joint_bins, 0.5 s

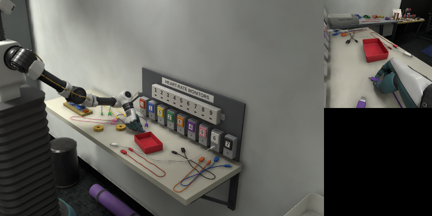R joints 39 13 33 -36 -87 157, 490 -519 876, 28 -46 -84, -85 -52 0, 0, tips 15 37 124, 16 57 125, 7 44 67, -9 40 59, -21 40 54. Torso joints 445. Base. Camera -857 -1763 1829, 71 57 -41, 63 -78 1

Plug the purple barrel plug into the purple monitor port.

112 126 196 99 89 129 0 128 128 128 128 128 128 128 129 126 128 128 127 128 129 126 128 128 128 128
